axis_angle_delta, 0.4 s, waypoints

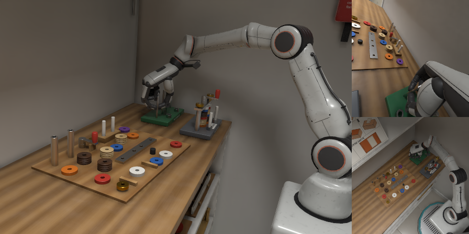R 719 -93 916, 0 0 -100, 71 71 0, 0, tips 19 50 154, 27 73 155, 9 62 97, -14 57 86, -30 57 78. Base. Camera 166 931 1276, 39 -87 -31, -90 -44 9

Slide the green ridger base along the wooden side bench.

position: -0.3 3.2 0.0; rotation: -0.31 0.57 -0.76 0.7; thumb: 0.7 1.8 -0.8; index: 0.2 -1.1 -0.7; middle: 0.0 0.0 -0.6; ring: 0.0 0.1 -0.5; little: -0.1 0.2 -0.5
base: 0.0 0.0 0.0
